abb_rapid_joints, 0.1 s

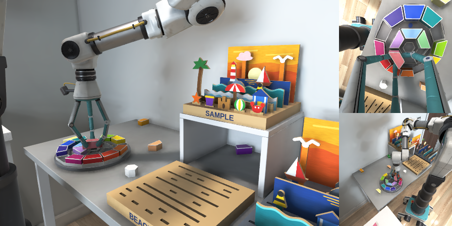R joints 78 27 -118 131 59 -74 134, 333 -11 66, -1 0 -100, 92 -39 0, 31, tips 0 -20 199, 22 13 200, -18 9 198. Torso joints 496. Base. Camera -278 -513 346, 91 35 -24, 35 -94 -2
MoveAbsJ [77.7,27.4,-117.7,130.9,59.0,-73.8,133.9], vmax, fine, tool0;
g_MoveTo 31.4;
Set_thumb [0.0,-20.2,198.6];
Set_index [22.5,13.5,200.1];
Set_middle [-17.7,8.7,198.3];
Set_torso [496.2];
Set_base [0.0,0.0,0.0];

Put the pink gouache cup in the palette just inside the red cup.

MoveAbsJ [76.3,26.9,-119.2,129.1,57.1,-72.5,132.3], vmax, fine, tool0;
g_MoveTo 16.6;
Set_thumb [0.0,-16.5,197.4];
Set_index [13.0,6.5,197.1];
Set_middle [-12.9,9.3,197.3];
Set_base [0.0,0.1,0.0];
